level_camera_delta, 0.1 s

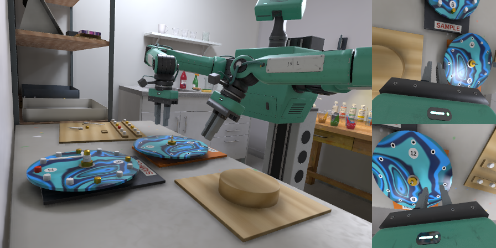R -77 187 944, 0 100 0, -78 0 62, 30. L 76 169 726, -43 90 -2, -41 -18 89, 13. Base. Camera 292, 2 19 98, 100 -8 0

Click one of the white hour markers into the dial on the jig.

R464500545500518500500 L479506517513492487500 B500500500
